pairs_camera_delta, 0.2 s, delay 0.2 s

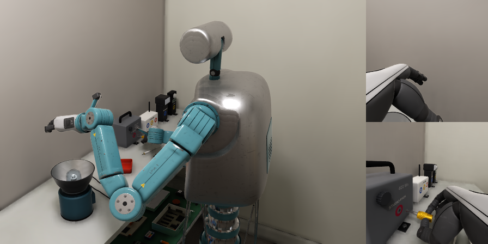R -189 86 1851, -54 46 70, 47 -53 71, 3, tips 18 34 106, 18 59 108, 7 45 63. L -408 14 1310, -24 16 96, 97 -7 25, 96, tips 15 12 123, 21 -106 124, 4 -106 125. Base. Camera 878, 4 -91 -41

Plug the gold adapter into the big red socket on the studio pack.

R: position x=-4 y=+0 z=+2 rotation rx=-0.2 ry=-0.5 rz=-0.4 grip=-3 thumb thumb_x=+1 thumb_y=+7 thumb_z=-4 index index_x=+2 index_y=-8 index_z=-4 middle middle_x=+0 middle_y=+0 middle_z=-1 | L: position x=+0 y=+0 z=+0 | base forward=+0 left=+0 turn_left=+0.0
